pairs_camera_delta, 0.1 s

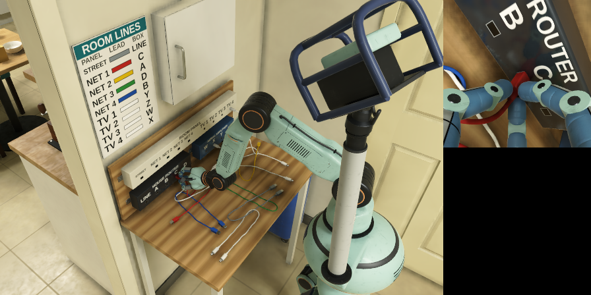R -165 129 1592, -69 5 72, 32 -88 36, 8, tips 0 -14 147, 8 5 146, -10 6 146. Base. Camera 1200, -1 -76 -64

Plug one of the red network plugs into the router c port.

position x=+0 y=+0 z=+0 grip=+14 thumb thumb_x=+0 thumb_y=-9 thumb_z=+0 index index_x=+10 index_y=+6 index_z=+0 middle middle_x=-9 middle_y=+5 middle_z=+0 | base forward=+0 left=+0 turn_left=+0.0
